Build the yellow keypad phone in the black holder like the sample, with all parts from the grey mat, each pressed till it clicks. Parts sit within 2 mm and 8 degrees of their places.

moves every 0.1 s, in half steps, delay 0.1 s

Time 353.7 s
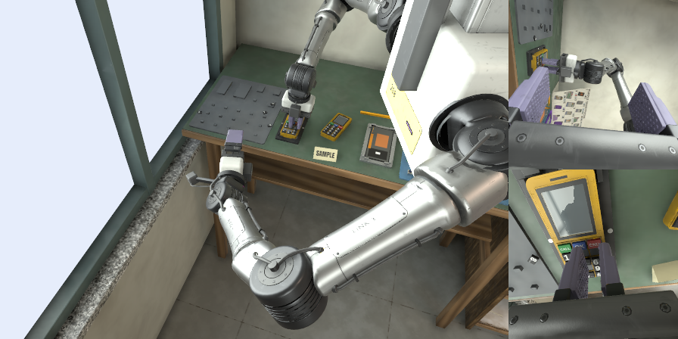C548 R536724498500600500595500468017e572640562 L491685434508500600500400500094e517651319

R492510492
R502514500
R501514502
R500512502
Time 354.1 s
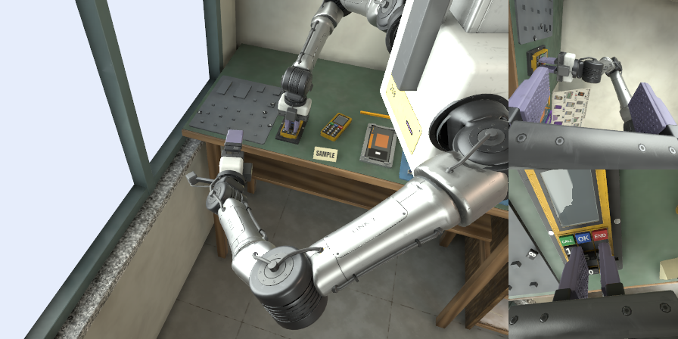C548 R534726496500600500595500468017e570643560 L491685434508500600500400500094e517651319

hold
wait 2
R501494502
R500478502502500500505
R487472505500506500500
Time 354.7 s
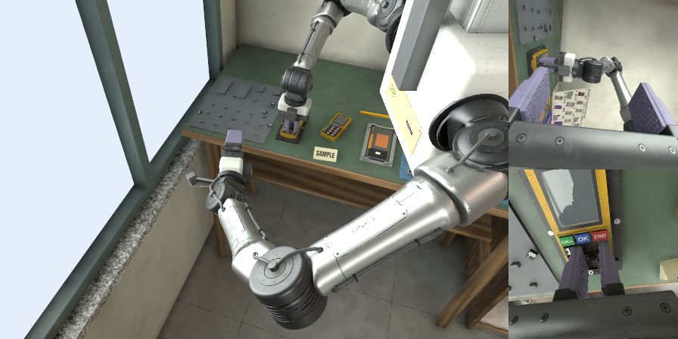C548 R534725496500600500595500468017e570643560 L491686433508500600500400500094e517651319

R469478509500514500500
R441490517500524500500
R417498522500534500500
R397500527500542500497e464512486
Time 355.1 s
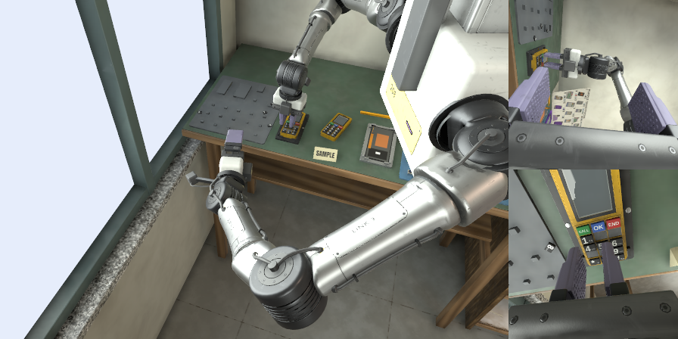C548 R528721498500600500591500459022e569641561 L491685434508500600500400500094e516651319

R390498530500546500500
R386498531500548500500
R388500530500548502507
R388500530501548502500
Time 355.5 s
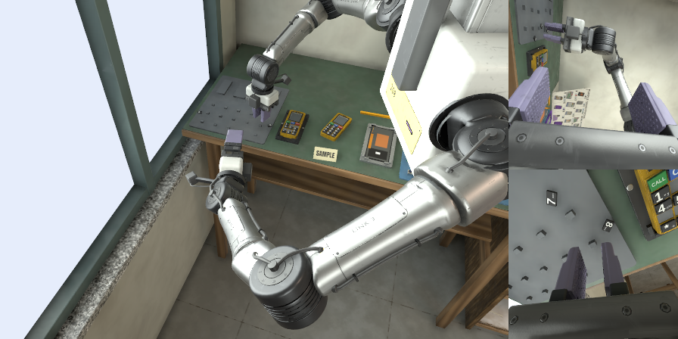C548 R506721505501600500573499432022e561645557 L491685434508500600501400500094e517651319

R388500531502548500500
R388500531500548500500
R388498531500546502500
R390500532501546502500
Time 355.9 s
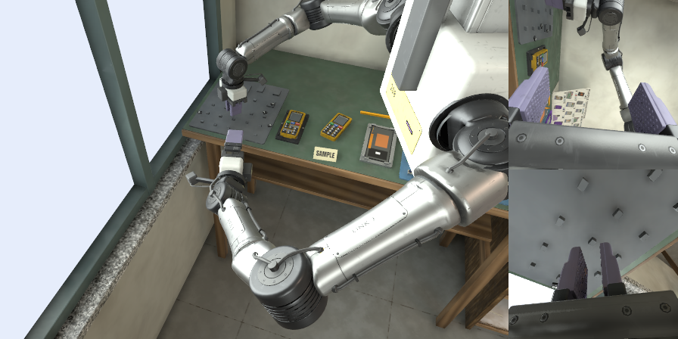C548 R482721512501600500546499411019e550651550 L491685433508500600501400500094e517651319

R392500530502546500500
R408508524502540500500e437510446
R428514518502530500500
R458518513501518502500
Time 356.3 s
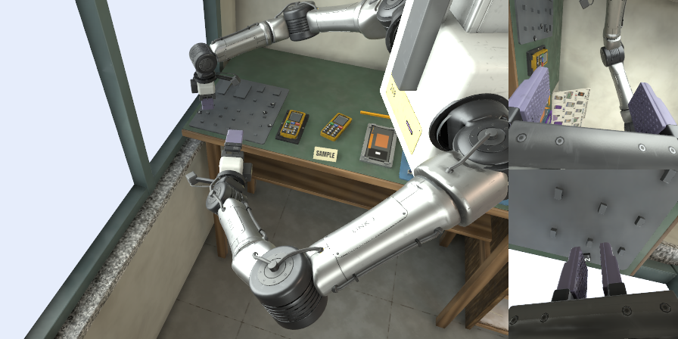C548 R461721518501600499515499401019e537655539 L491685433508500600501400500094e517651319

R482518508501508502500
R497512503
hold
R500502500
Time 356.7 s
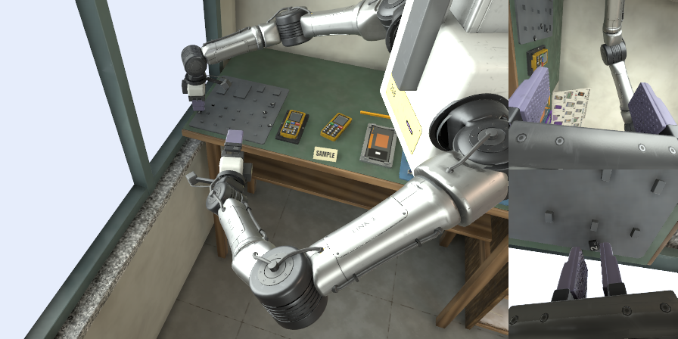C548 R455724520500600500506500400019e532656535 L491685433508500600500400500094e517651319

hold
R500502500
R500510500500498500500
R500518500
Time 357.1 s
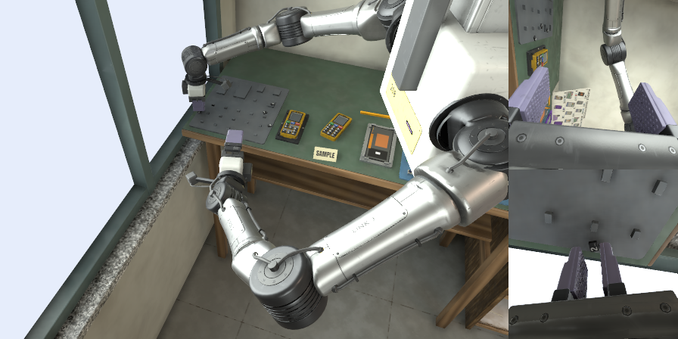C548 R455725520500600500507500400019e532656535 L491685433508500600500400500094e517651319

R500522500
R498520500
R500514500
R500508500
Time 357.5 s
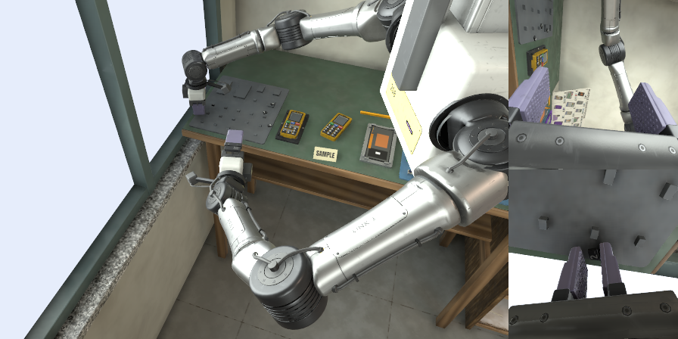C548 R455729520500600500507500400019e532658533 L491685433508500600500400500094e517651319

hold
hold
R500500500500500500489
hold
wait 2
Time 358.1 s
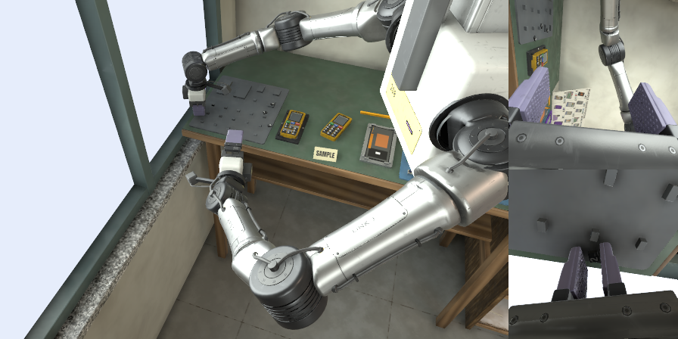C548 R455730520500600500507500400019e532659532 L491685433508500600500400500094e517651319

hold
hold
hold
hold
R500482500
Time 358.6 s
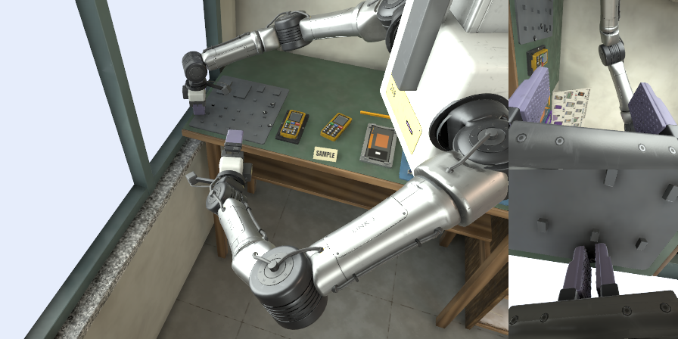C548 R455730520500600500507500400010e532659532 L491685433508500600500400500094e517651319

R502466499
R513456499
R530460495500504500500
R558474487500508498500
